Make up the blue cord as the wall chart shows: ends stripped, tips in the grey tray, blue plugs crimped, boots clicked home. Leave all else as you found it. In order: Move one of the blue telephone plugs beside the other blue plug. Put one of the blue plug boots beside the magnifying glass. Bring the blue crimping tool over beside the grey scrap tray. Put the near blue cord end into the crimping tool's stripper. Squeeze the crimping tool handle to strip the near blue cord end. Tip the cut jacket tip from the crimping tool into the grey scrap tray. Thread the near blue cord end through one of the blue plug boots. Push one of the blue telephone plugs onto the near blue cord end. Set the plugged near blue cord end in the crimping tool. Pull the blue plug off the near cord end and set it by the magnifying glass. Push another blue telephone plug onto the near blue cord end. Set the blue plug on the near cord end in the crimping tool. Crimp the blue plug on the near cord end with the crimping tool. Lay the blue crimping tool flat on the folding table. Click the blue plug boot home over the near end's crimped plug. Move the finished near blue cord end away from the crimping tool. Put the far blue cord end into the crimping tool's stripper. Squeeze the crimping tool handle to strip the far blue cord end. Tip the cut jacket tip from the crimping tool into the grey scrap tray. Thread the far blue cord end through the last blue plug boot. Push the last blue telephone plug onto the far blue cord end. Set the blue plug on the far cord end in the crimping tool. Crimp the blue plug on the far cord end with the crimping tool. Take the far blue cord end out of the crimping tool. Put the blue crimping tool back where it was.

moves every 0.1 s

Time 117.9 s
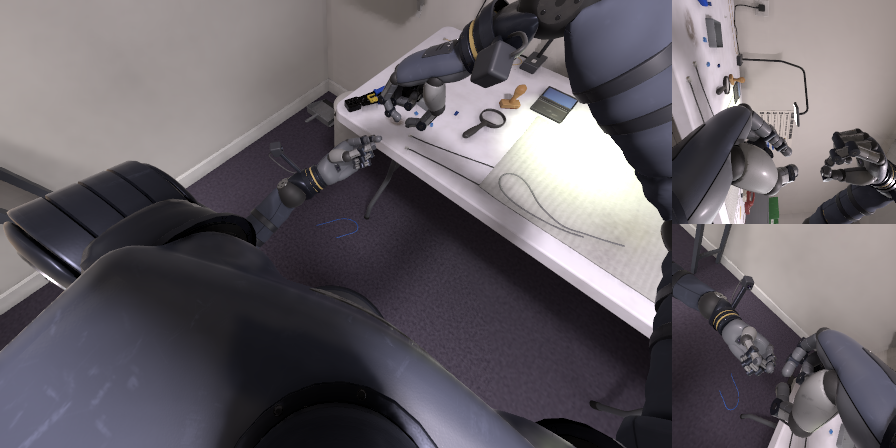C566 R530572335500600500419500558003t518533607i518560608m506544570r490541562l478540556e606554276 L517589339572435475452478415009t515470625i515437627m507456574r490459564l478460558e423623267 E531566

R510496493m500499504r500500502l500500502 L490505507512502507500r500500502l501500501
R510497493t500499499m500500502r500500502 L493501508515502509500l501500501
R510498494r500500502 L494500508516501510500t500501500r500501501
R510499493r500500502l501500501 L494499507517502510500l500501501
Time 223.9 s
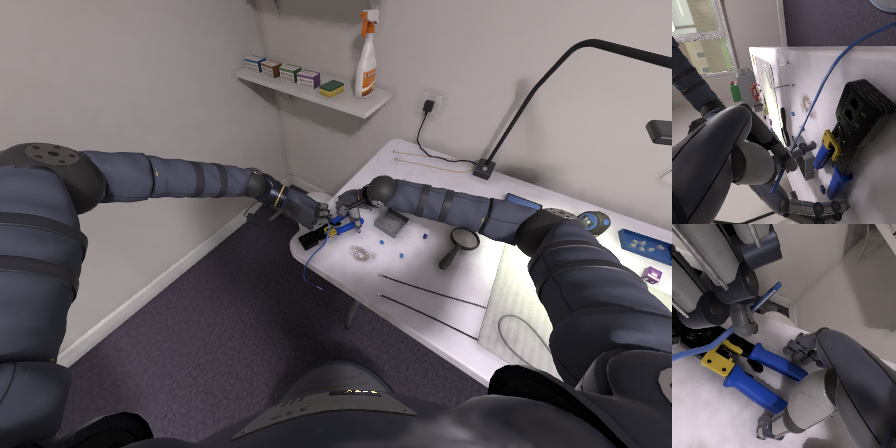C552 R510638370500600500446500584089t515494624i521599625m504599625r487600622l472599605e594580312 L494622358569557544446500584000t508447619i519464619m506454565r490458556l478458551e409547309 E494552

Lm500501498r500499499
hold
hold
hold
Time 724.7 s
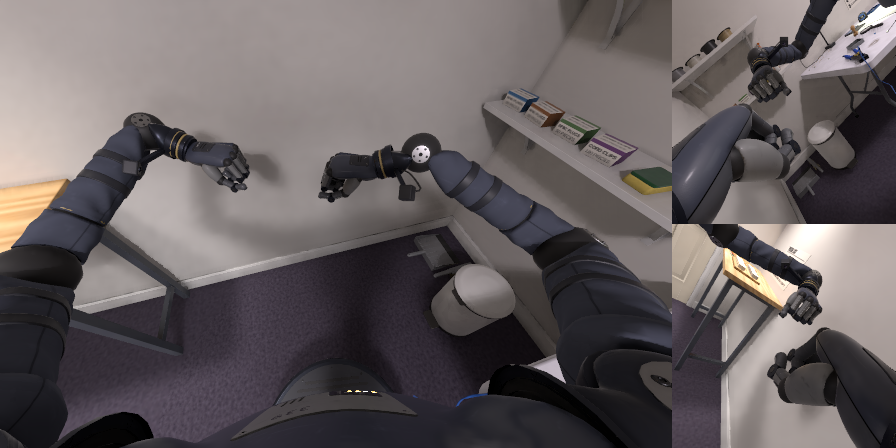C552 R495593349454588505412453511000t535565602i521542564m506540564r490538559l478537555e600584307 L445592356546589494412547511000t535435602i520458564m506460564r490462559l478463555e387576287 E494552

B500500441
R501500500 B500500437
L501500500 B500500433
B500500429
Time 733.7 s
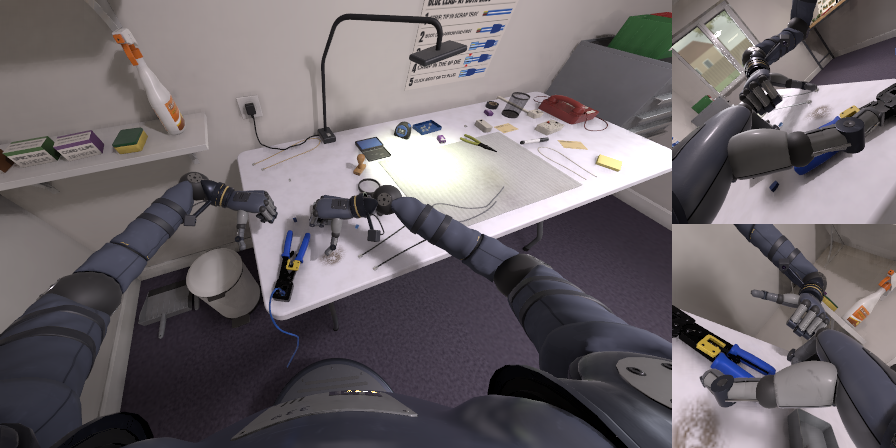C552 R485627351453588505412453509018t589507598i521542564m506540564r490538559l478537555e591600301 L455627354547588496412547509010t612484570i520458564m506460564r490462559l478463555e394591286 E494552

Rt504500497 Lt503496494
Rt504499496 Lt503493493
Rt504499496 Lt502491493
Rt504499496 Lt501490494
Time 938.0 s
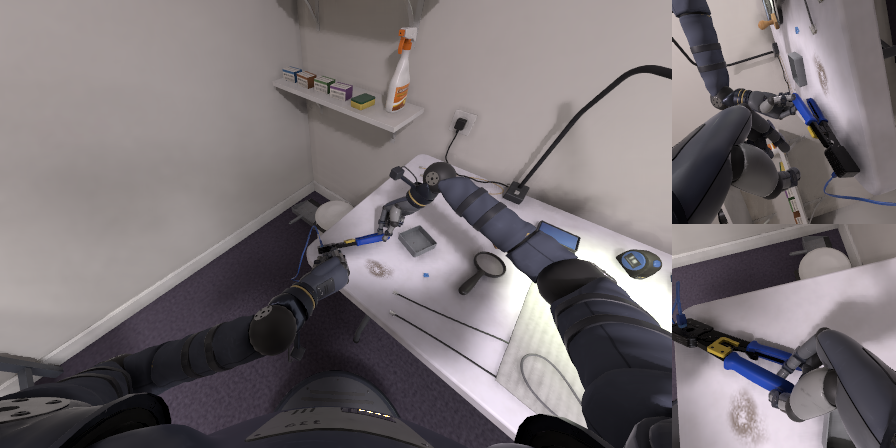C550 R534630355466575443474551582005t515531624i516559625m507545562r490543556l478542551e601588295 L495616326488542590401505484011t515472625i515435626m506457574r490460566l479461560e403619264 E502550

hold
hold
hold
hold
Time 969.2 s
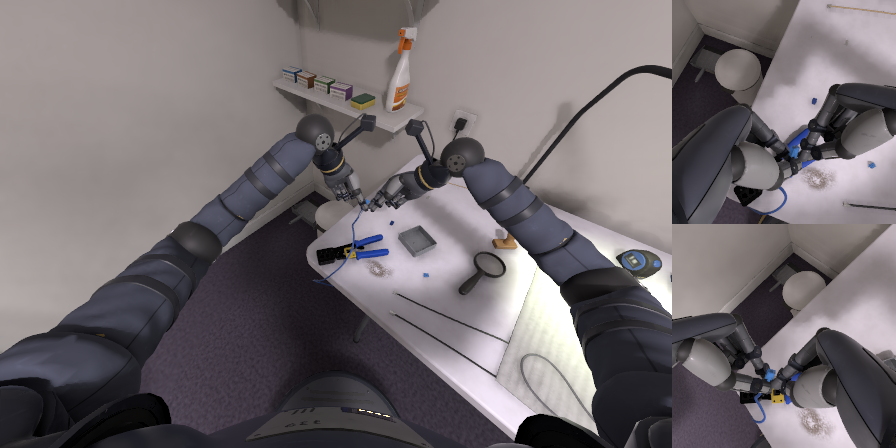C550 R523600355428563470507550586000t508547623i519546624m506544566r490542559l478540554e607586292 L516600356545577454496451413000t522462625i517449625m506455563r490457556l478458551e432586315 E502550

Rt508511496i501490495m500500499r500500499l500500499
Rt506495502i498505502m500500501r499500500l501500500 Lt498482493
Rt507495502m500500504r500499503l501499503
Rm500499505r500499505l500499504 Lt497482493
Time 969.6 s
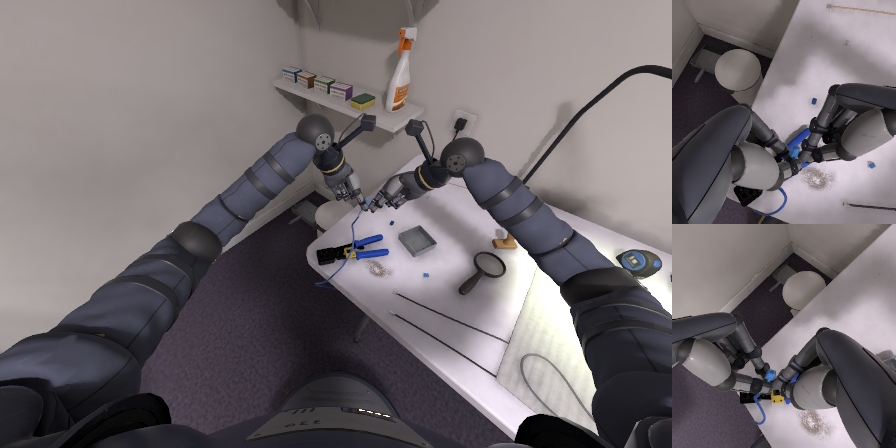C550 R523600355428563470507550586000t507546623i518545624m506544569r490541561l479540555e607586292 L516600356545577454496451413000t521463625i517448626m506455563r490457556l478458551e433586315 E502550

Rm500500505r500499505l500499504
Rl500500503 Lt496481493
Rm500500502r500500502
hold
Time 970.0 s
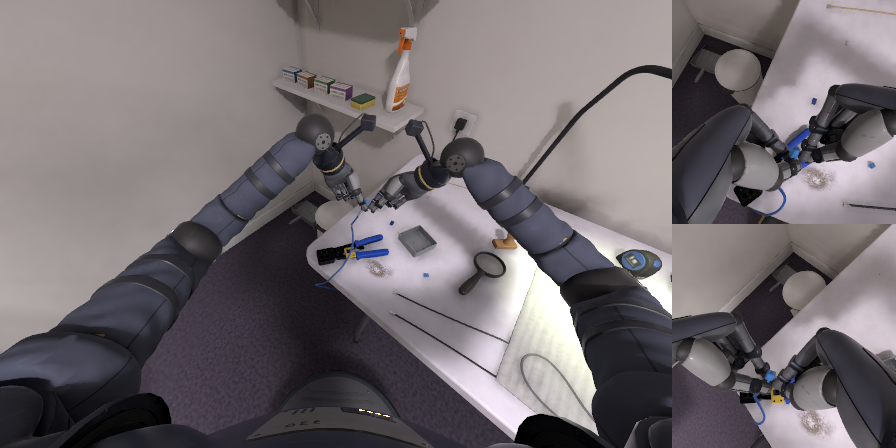C550 R523600355428563470507550586000t507546622i518545624m506544573r490540565l479539559e607586292 L516600356546577454496451413000t520463625i517448626m506455563r490457556l478458551e433586315 E502550

Rm500500501r500500501
R502500500t508497502i499506502 Lt496483493i503515494
R505500499t507492503i498510503m500500501 Lt496485494i503513495
R508500499t507486502i497519503 Li501513495
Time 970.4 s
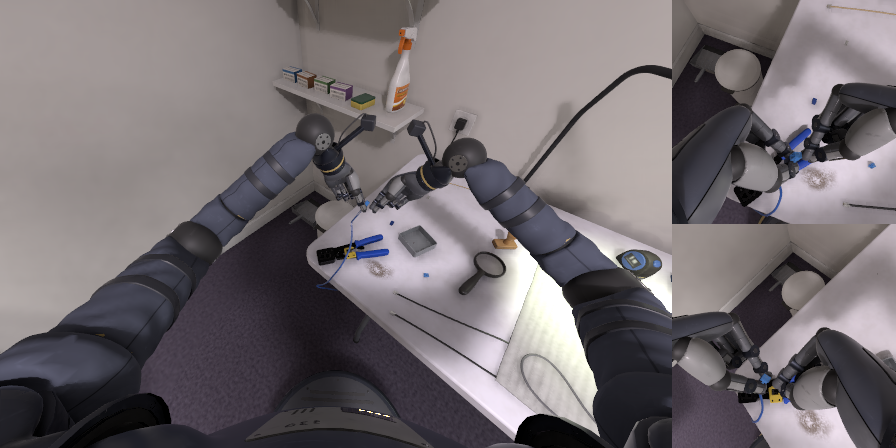C550 R525600355428563470507550586000t507545623i517547624m506543574r490540566l479539559e608586291 L516600356546577454496451413000t515463624i519448626m506455563r490457556l478458551e433586315 E502550

R508500499t507483502i497520502 Lt499485495i499511496
R508501499t506487501i498516501 Lt501487496
R508501499i500505498 Lt502488496
R507500499
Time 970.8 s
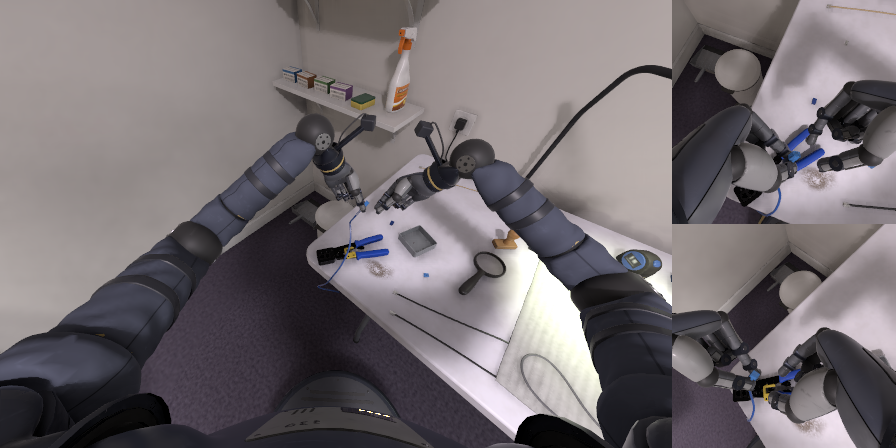C550 R528600355428563470507550586010t515529625i515565626m506544574r490540566l479539559e610585289 L516600356546577454496451413000t515463624i516447626m506455563r490457556l478458551e433586315 E502550

Lt502488496i502512496
Li502511496
hold
R500500500
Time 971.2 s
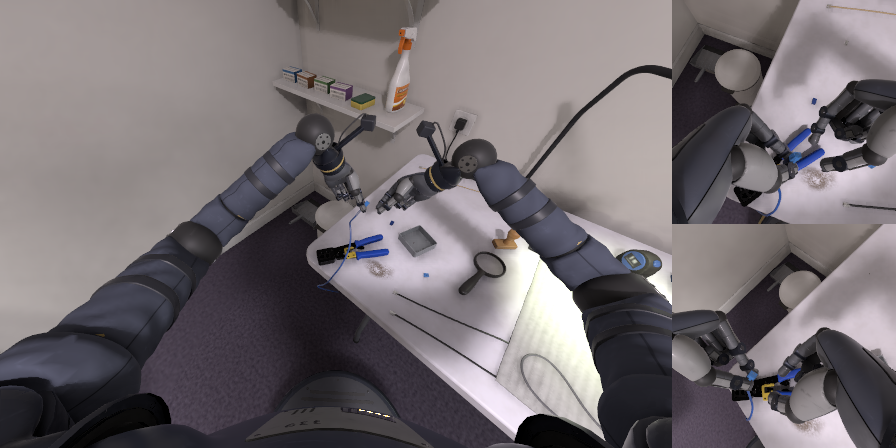C550 R529600355428563470507550586010t515528625i515565625m506544574r490540566l479539559e611585289 L516600356546577454496451413000t515465625i517449625m506455563r490457556l478458551e433586315 E502550

Li501509497
R501499500502501502500 L500498499501499498500
R501497499506501505500 L500496498505498494500
R502496497509501508500 L500493497508497490500
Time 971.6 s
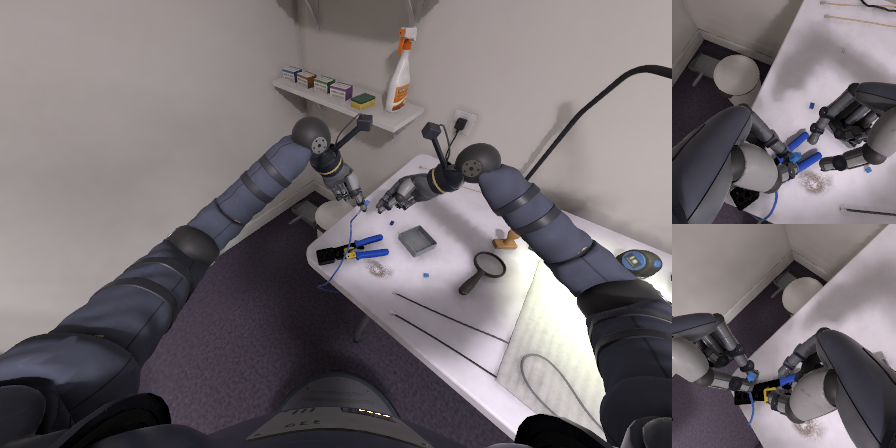C550 R529599355425561474506545589010t515528625i515565625m506544574r490540566l479539559e612586287 L517599356551576459495455411000t515465625i517448626m506455563r490457556l478458551e431588314 E502550

R502495497510502509500 L500492497509497489500
R502495497510502510500 L500492497509497488500
R502495498510501510500 L500493497509497488500
R502495498510501510500 L500493497509496488500
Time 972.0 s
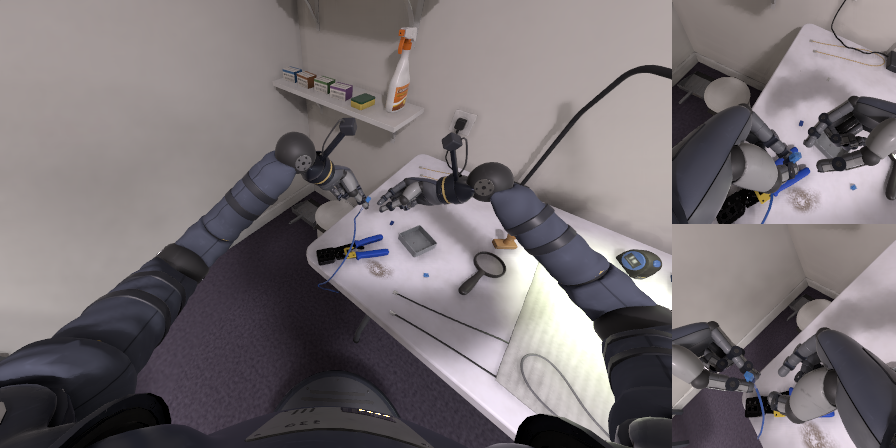C550 R529597354416552484502531595010t515528625i515565625m506544574r490540566l479539559e616590278 L517596355565570472493469405000t515465625i517448626m506455563r490457556l478458551e425595309 E502550

R502495498510502510500 L500493498509496489500
R502496498510502510500 L501494497509497489500
R502496498510502510500 L501494497509497488500
R501496498510502509500 L501494497509497488500
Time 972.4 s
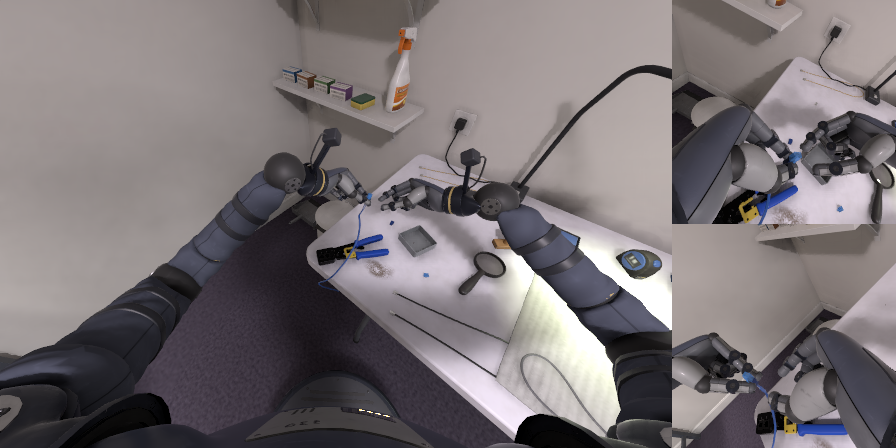C550 R530594354409541494501517599010t515528625i515565625m506544574r490540566l479539559e618594270 L518592354578561485494484402000t515465625i517448626m506455563r490457556l478458551e421602302 E502550

R501495498510501509500 L500493498509496488500
R501495498510501510500 L500493498509496488500
R502496498510501510500 L501494497509497488500
R502497499508501508500 L501495498507497490500
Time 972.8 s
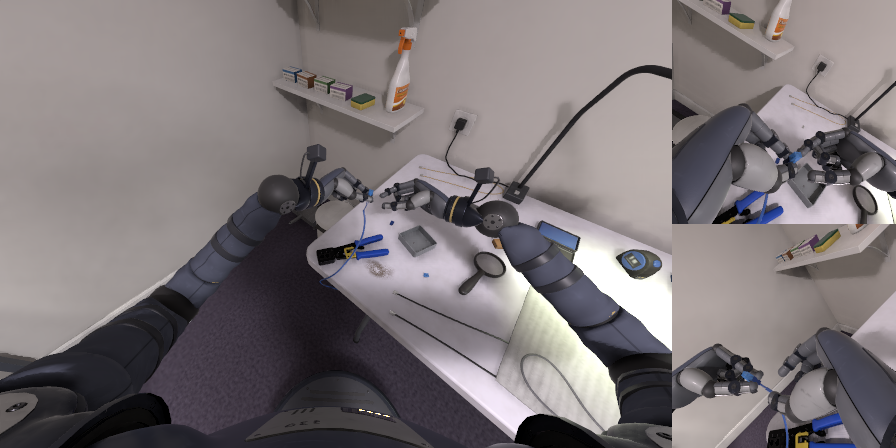C550 R531592353404529501501502600010t515528625i515565625m506544574r490540566l479539559e618598263 L519589354588548496497498400000t515465625i517448626m506455563r490457556l478458551e419609294 E502550

R501499500504501505500 L500497499504498495500
hold
L500500500
Li501508498
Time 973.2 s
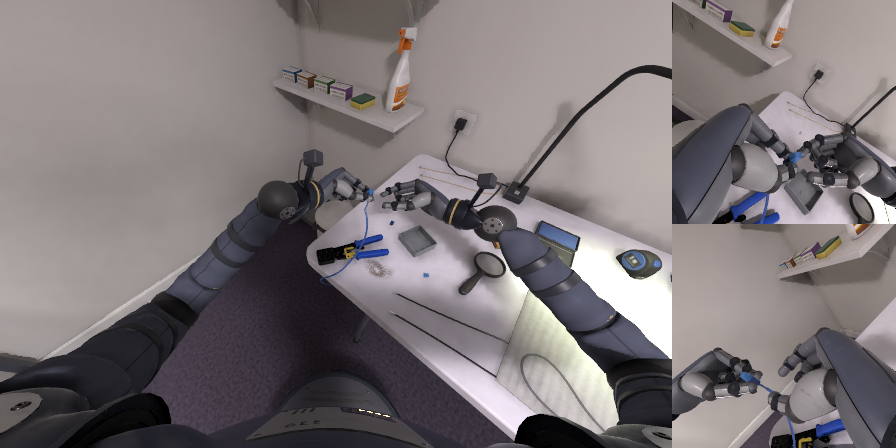C550 R531592353403526502502500600010t515528625i515565625m506544574r490540566l479539559e618600261 L519588354589545499498500400000t515465625i517448626m506455563r490457556l478458551e419611292 E502550

hold
hold
Li502511496
hold
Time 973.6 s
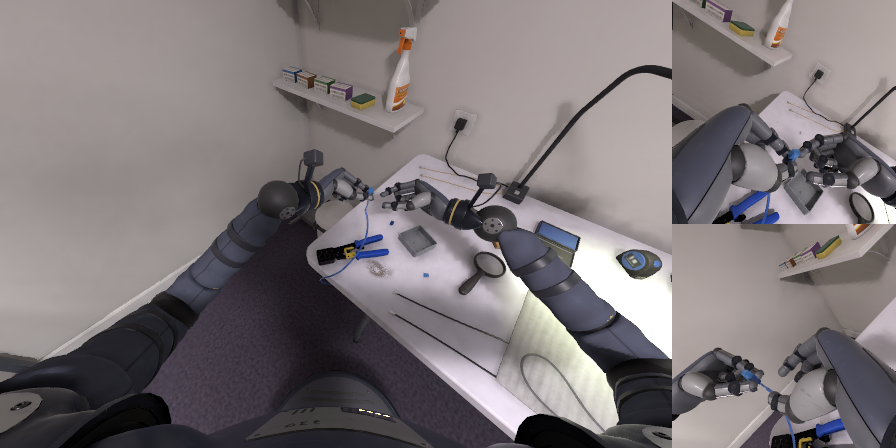C550 R531592353403526502502500600010t515528625i515565625m506544574r490540566l479539559e617600262 L519588354589545499498500400000t516462624i516446626m506455563r490457556l478458551e419611292 E502550

hold
hold
hold
hold
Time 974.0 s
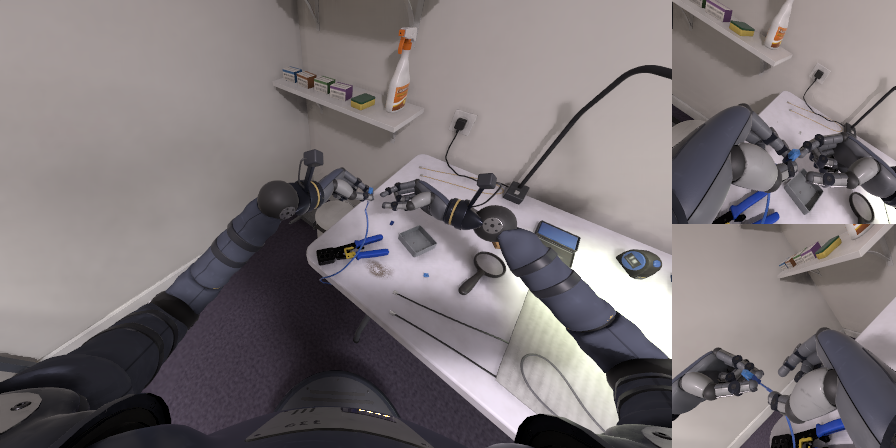C550 R531592353403526502502500600010t515528625i515565625m506544574r490540566l479539559e617600262 L519588354589545499498500400000t516462624i516446626m506455563r490457556l478458551e419611292 E502550

hold
R490501501
R480502503
R479503502
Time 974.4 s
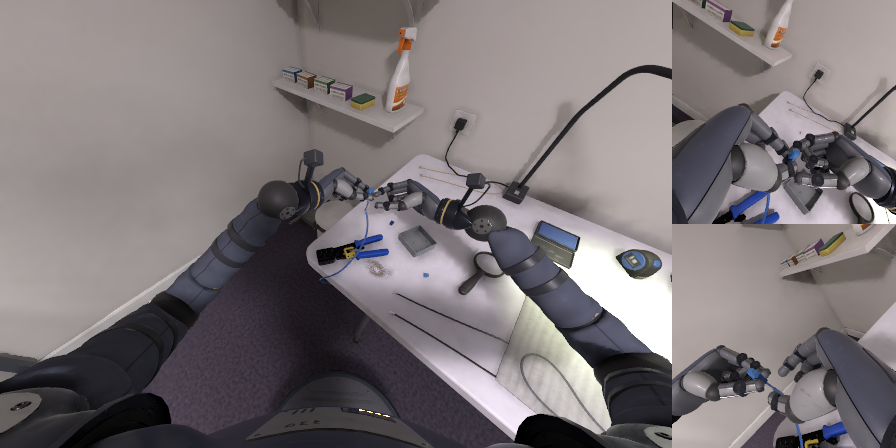C550 R525592354403526502502500600010t515528625i515565625m506544574r490540566l479539559e615602264 L519588354589545499498500400000t516462624i516446626m506455563r490457556l478458551e419611292 E502550

R484503501
R490503500
R494501500
R497501500
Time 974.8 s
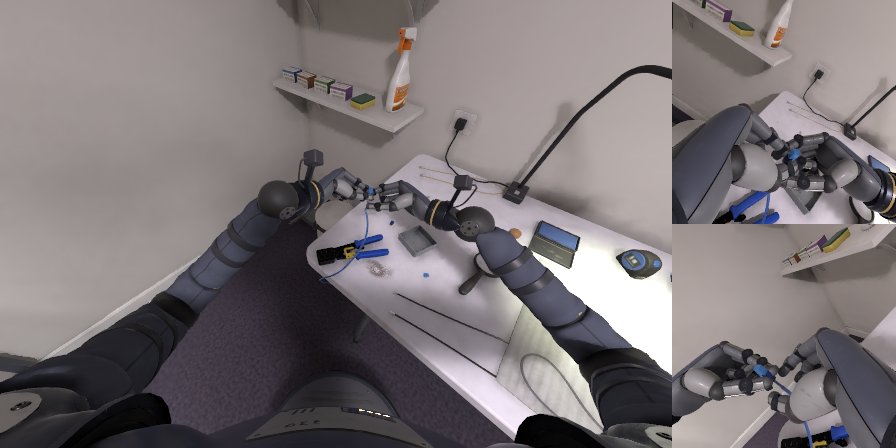C550 R521593354403526502502500600010t515528625i515565625m506544574r490540566l479539559e612604266 L519588354589545499498500400000t516462624i516446626m506455563r490457556l478458551e419611292 E502550

hold
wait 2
Rt500506500i500495500
hold
Rt500506500i500494500
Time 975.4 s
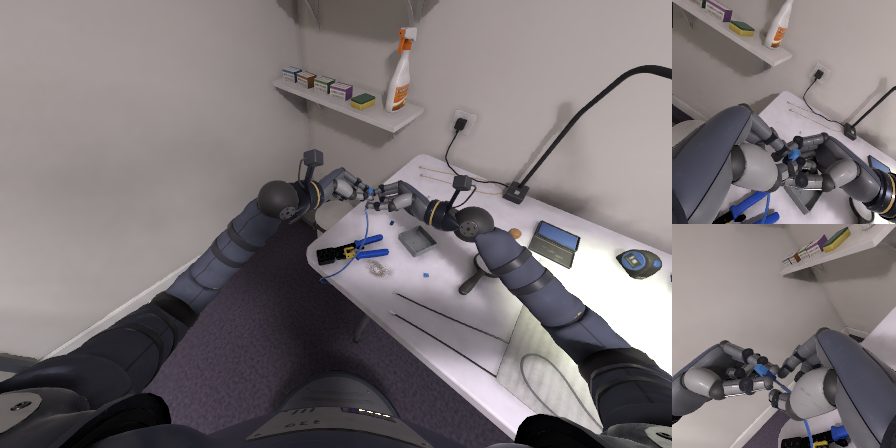C550 R521594354403526502502500600004t515533625i515561626m506544574r490540566l479539559e612604266 L519588354589545499498500400000t516462624i516446626m506455563r490457556l478458551e419611292 E502550

Rt500505500i501494500
Rt500505500i501494500
Rt500505500i501494500
Rt500505500i501495500
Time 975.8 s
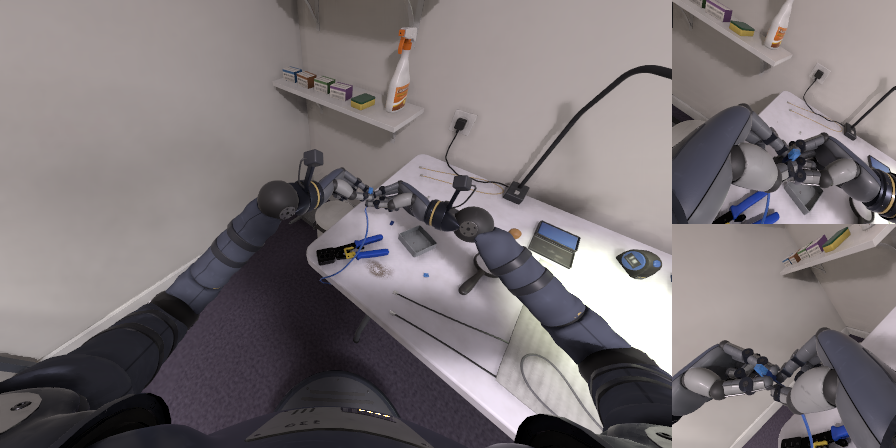C550 R521594354403526502502500600000t515538625i516555626m506544574r490540566l479539559e612604266 L519588354589545499498500400000t516462624i516446626m506455563r490457556l478458551e419611292 E502550

Rt500502499i500497499
Rt501506497i501493497m500500499r500500499
Rt501511496i501491496m500500497r500500497l500500497
Rt501512496i501493497l501500497 Lt499489496i502512496
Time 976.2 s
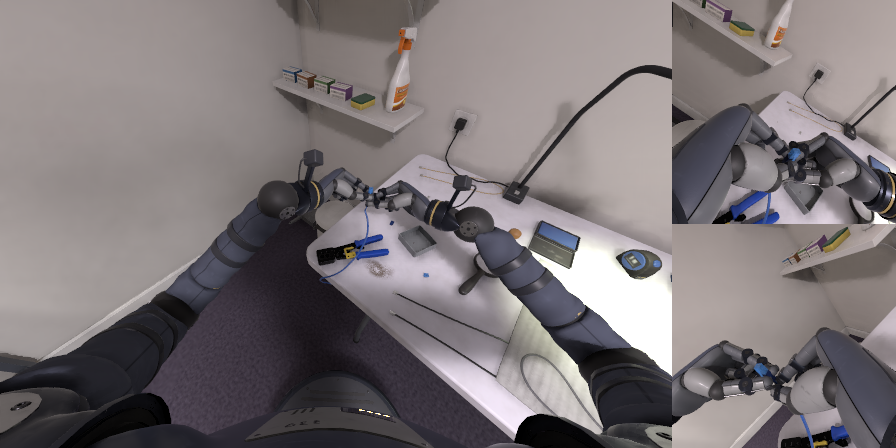C550 R521594354403526502502500600000t515538625i517551625m506544573r490540565l479539558e612604266 L519588354589545498498500400000t516463624i516446626m506455563r490457556l478458551e419611292 E502550

Ri501494497m500500497r500500497
Rt501511496i501494497m500500497r500500497l501501498
Ri501494497m500500497l500500498
Ri501494497m500500497r500500497l500500498
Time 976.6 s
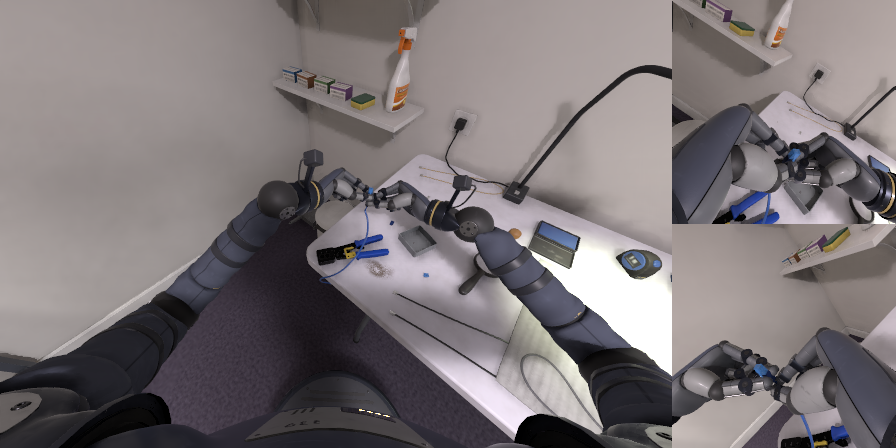C550 R521594354403526502502500600000t515538624i517550625m506544569r490540561l479540555e612604266 L519588354589545499498500400000t515463624i516446626m506455563r490457556l478458551e419611292 E502550

Ri501494497m500500497l500500498
Ri501494497m500500497r500501497l500501498
hold
Ri501495497m500500497r500501498l500501498
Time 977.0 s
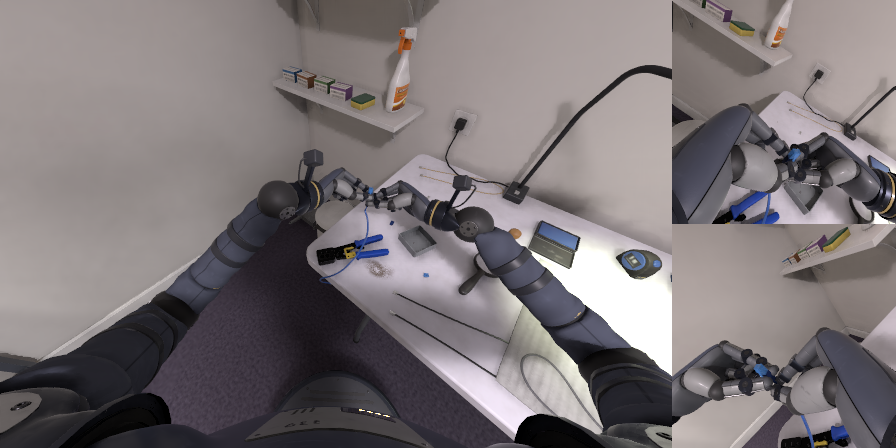C550 R521594354403526502502500600000t515538624i517550625m506544565r490541558l479541553e612604266 L519588354589545499498500400000t515463624i516446626m506455563r490457556l478458551e419611292 E502550

hold
hold
R500499500i501494497m500501499r500501499l500501499
R500498500
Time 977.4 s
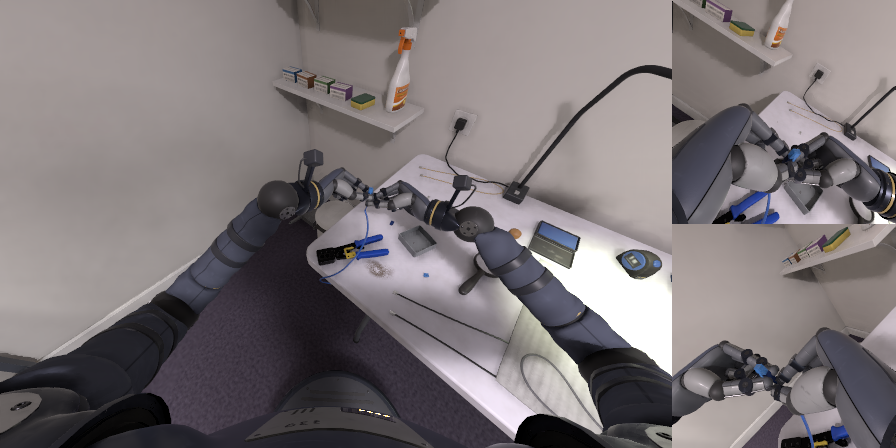C550 R521593354403526502502500600000t515538624i517550625m506544563r490542556l478542551e612604266 L519588354589545499498500400000t516463624i516446626m506455563r490457556l478458551e419611292 E502550

R500497500
R500497500i501495497r499502500
R500497499
hold
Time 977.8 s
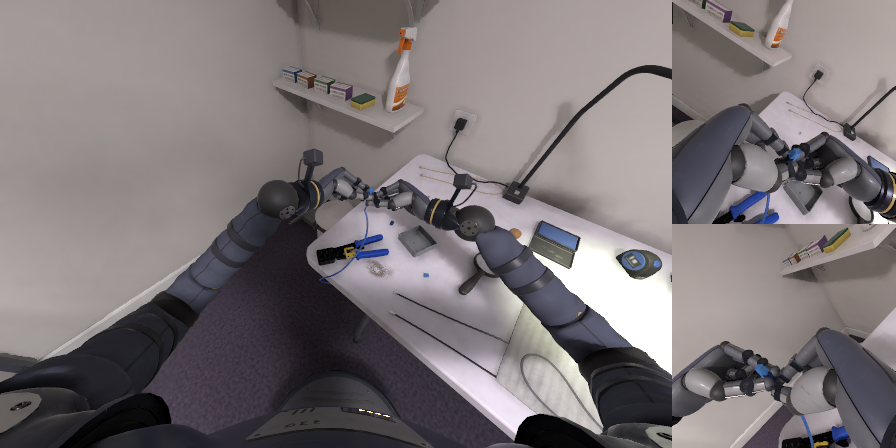C550 R521593354403526502502500600000t515538624i517551625m506545563r490543556l478542550e612604266 L519588354589545499498500400000t516463624i517447626m506455563r490457556l478458551e419611292 E502550

hold
R500499500
L500502500
hold
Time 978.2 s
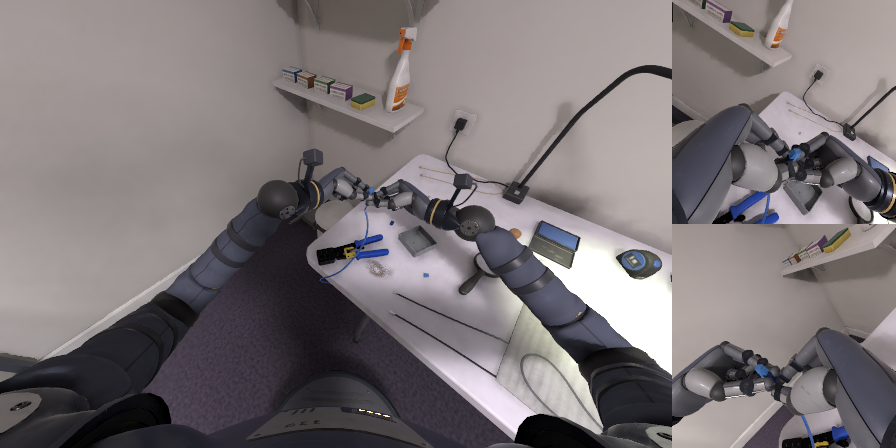C550 R521593354403526502502500600000t515538624i517551625m506545563r490544556l478542550e612604266 L519588354589545499498500400000t516463624i517447626m506455563r490457556l478458551e419611292 E502550

hold
R500500500
R500501500
R500502500
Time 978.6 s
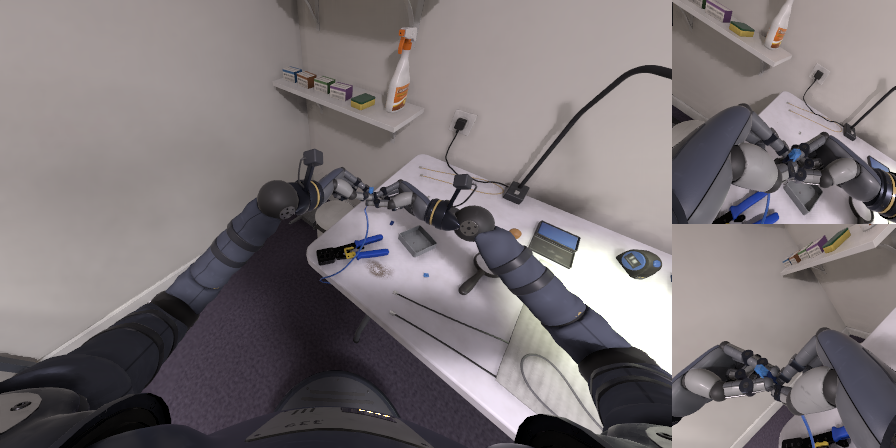C550 R521593354403526502502500600000t515538624i517551625m506545563r490544556l478542550e612604266 L519588354589545499498500400000t516463624i517447626m506455563r490457556l478458551e419611292 E502550

R500502500
hold
hold
hold
R500501499
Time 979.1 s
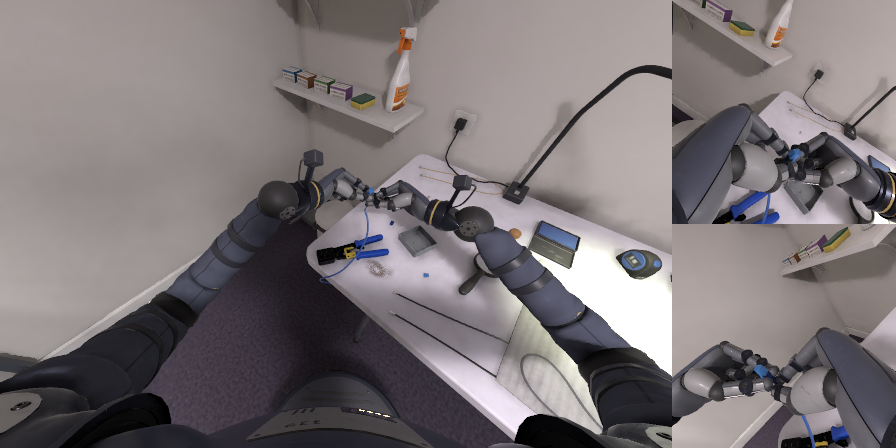C550 R521594354403526502502500600000t515538624i517551625m506545563r490544556l478542550e612604266 L519588354589545499498500400000t516463624i517447626m506455563r490457556l478458551e419611292 E502550

R500502499
R500502500
R500503500
hold
